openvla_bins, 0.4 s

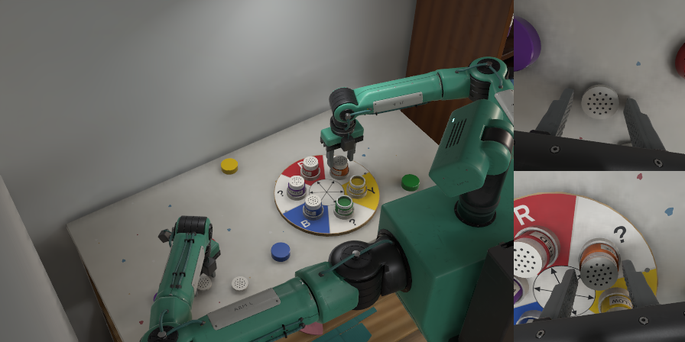R 238 -33 1935, 4 68 73, 93 -30 22, 53. L -139 283 1729, 4 69 73, 61 -60 53, 60. Base. Camera 1465, -4 -68 -73

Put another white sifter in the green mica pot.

128 127 127 127 127 129 161 128 127 126 128 128 128 71 128 128 128
